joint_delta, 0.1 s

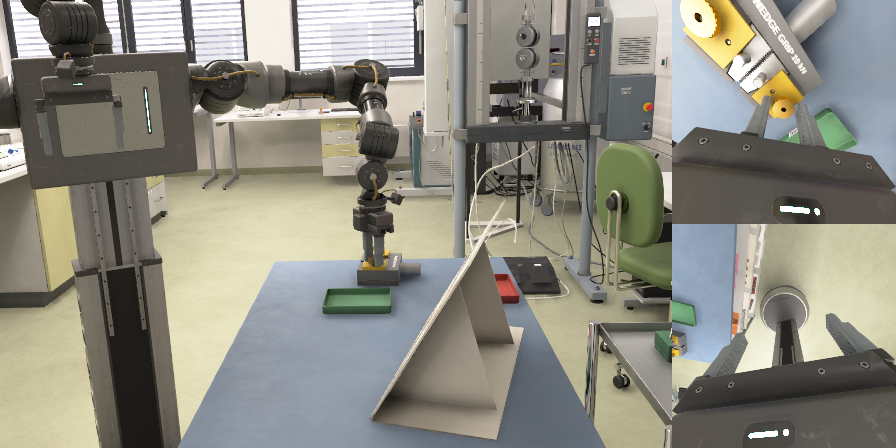R joints 153 7 -126 124 -34 39 -154, 379 -80 413, 0 0 -100, 0 -100 0, 110. L joints 26 90 -58 116 -61 -13 27, 276 548 66, 0 0 -100, 100 7 0, 36. Torso joints 848. Base. Camera 1673 -185 562, -88 40 -25, 42 90 -4

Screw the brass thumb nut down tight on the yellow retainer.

L495500504499501501789500 B500500500
